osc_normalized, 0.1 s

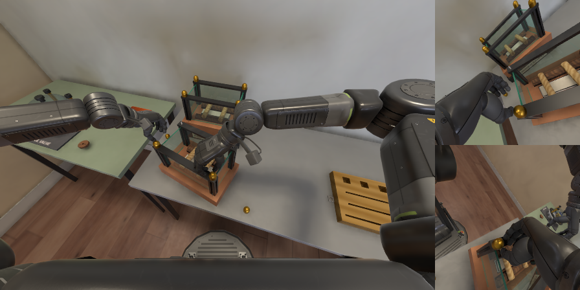R 312 26 216, -1 0 -100, -23 97 0, 16, tips 14 31 123, 21 67 126, 4 58 124, -13 59 121, -28 61 109. L 463 230 219, 1 0 -100, -93 37 -1, 38, tips 10 -24 123, 21 -77 126, 4 -78 126, -13 -78 122, -29 -78 111. Base. Head 0 51. Camera 71 1 656, 62 0 -79, 0 -100 0

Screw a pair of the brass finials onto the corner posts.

[-0.002, 0.000, 0.008, 0.000, 0.000, 0.000, 0.42, 0.001, -0.029, 0.002, 0.000, 0.023, 0.000, 0.000, 0.040, 0.002, 0.000, 0.036, 0.000, 0.000, 0.030, 0.000, 0.000, 0.002, 0.009, 0.000, 0.000, 0.000, -0.40, 0.013, 0.020, -0.002, 0.000, 0.000, 0.000, 0.000, 0.000, 0.000, 0.000, 0.000, 0.000, 0.003, -0.009, -0.003, 0.000, 0.000, 0.000, 0.000, 0.000]
